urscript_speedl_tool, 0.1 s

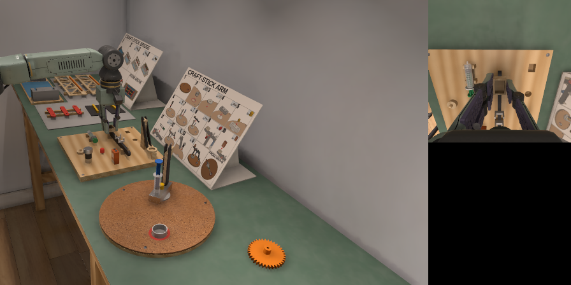R -304 515 1089, 0 100 0, 82 0 58, 23. Base. Camera 560, 6 44 90, 99 -13 0

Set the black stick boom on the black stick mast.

speedl(in_tool([0.002, -0.002, -0.056, 0.00, 0.00, 0.00]), a=5)
rq_move(224)
set_base([0.000, 0.000, 0.00])
